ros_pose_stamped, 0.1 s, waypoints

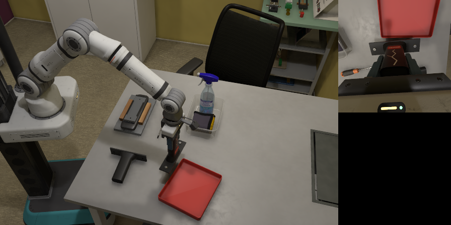R 612 -276 200, 0 1 -100, -49 -87 -1, 49. Base. Camera 551 -1079 1199, 4 69 -72, 100 -7 -1
pose: {position: {x: 0.6117, y: -0.2759, z: 0.2002}, orientation: {x: -0.967, y: 0.256, z: 0.000, w: 0.003}}
gripper: {position: 0.0491}
base: {forward: 0.0000, left: 0.0000, turn_left: 0.000}

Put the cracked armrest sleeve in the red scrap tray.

pose: {position: {x: 0.6366, y: -0.3284, z: 0.1841}, orientation: {x: -0.966, y: 0.259, z: -0.002, w: 0.002}}
gripper: {position: 0.0392}
base: {forward: 0.0003, left: 0.0000, turn_left: 0.000}
